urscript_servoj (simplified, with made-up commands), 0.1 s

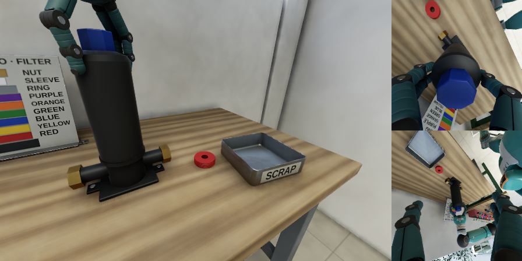R joints 80 101 -34 109 -43 86 70, 360 -264 420, 16 55 -82, -90 43 11, 126, tips 0 -75 146, 12 74 147, -12 74 147. L joints 105 43 -72 80 -79 97 -145, 505 75 253, -1 0 -100, -90 44 1, 78, tips 0 48 146, 12 -47 147, -12 -48 147. Torso joints 479. Base. Head -12 24. Camera 199 -20 252, 89 -20 -41, -21 -98 0
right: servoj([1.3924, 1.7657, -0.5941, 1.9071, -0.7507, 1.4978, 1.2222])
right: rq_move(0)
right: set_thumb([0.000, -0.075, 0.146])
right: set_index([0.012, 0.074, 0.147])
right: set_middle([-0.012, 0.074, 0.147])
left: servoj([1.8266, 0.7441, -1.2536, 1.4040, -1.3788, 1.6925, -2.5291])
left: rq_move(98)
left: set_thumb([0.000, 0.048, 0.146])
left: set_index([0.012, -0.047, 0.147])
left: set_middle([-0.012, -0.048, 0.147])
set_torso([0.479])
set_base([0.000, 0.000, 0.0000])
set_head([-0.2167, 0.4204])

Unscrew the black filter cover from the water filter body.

right: servoj([1.3894, 1.7673, -0.5951, 1.9078, -0.7496, 1.4962, 1.2197])
left: servoj([1.8346, 0.7438, -1.2631, 1.4000, -1.3686, 1.6876, -2.2956])
left: rq_move(127)
left: set_thumb([0.000, 0.010, 0.138])
left: set_index([0.012, -0.018, 0.143])
left: set_middle([-0.012, -0.018, 0.143])
set_base([0.000, 0.000, 0.0001])
